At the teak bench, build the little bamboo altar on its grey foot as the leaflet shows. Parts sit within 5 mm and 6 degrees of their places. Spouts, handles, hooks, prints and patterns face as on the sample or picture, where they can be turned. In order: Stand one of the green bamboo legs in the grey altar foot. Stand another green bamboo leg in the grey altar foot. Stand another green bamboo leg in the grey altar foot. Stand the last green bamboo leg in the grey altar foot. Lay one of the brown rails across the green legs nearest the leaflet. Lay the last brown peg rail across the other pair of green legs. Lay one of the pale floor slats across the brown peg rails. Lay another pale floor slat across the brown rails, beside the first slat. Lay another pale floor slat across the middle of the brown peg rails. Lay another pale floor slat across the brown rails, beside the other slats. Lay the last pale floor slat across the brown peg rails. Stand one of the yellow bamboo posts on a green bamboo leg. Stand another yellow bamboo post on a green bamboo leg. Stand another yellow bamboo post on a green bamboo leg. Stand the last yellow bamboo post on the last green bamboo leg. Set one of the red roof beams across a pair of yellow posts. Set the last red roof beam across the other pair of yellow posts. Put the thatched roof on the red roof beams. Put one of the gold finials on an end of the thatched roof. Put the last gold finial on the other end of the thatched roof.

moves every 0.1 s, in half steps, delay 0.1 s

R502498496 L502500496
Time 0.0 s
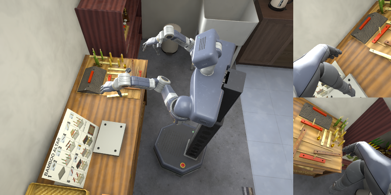C558 R506768515500600500408500540096t515488623i521606624m504606625r487607622l472604602e584768529 L442767423500600500592500461096t515512623i521394624m504394625r487393622l472396602e522760433

hold
Ri501500500r500489501l500498501
R502498499i502500500m501500500r500458494l502476507 L502498499
Rm502500500r502436467l506446496
Rm502500500r503448447l507438468
Ri501500500r502475456l504461454
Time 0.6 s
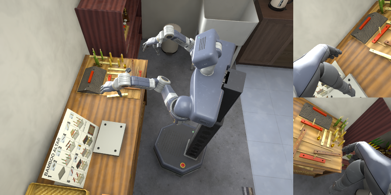C558 R506768515500600500408500539096t515488623i523605624m505606625r488564615l474578609e584768529 L442766423500600500592500461096t515512623i521394624m504394625r487393622l472396602e522760433

Rl502488462
hold
Rr500501495l501500494
Rr500500498l500500498 L500498494
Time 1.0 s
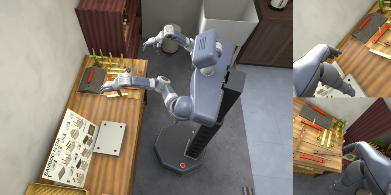C558 R506768515500600500408500540096t515488623i524605624m506606625r490539571l479539562e584768529 L442766423500600500592500461096t515512623i521394624m504394625r487393622l472396602e522760433

Rr500500498 L498494494503498503500
Rr500500498 L492486491505498506500e490504495
Rr500500498 L487478488507496508500e481506490
Rr500501499 L481470482508494512500e475508487
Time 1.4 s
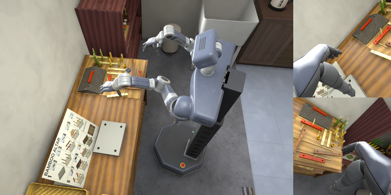C558 R506768515500600500408500540096t515488623i524605624m506606625r490539568l478539560e584768529 L441765422498600501592502461096t515512623i521394624m504394625r487393622l472396602e521760433

Rr500501499 L477462477510494515500e470508484
L475454474511494519500e465510478
L472444471514494522500e459510475
L474436467515494527500e457514469
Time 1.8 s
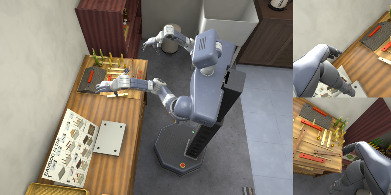C558 R506768515500600500408500540096t515488623i524605624m506606625r490540566l478539560e584768529 L436757419487599508593515466096t515512623i521394624m504394625r487393622l472396602e514762429

L477430464515496529500e453518461
L480424465515498529500e449516457
L484422469514500531500e448516450
L492424478514504531500e450520443
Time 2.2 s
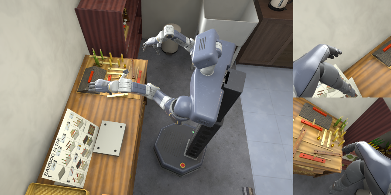C558 R506768515500600500408500540096t515488623i524605624m506606625r490540566l478539560e584768529 L429742413467593519589537472096t515512623i521394624m504394625r487393622l472396602e504765422

L498434489511510528500e452520436
L503442495507514523500e452520430
L506450495504518520500e454518423
L505458485499518520500e456512419
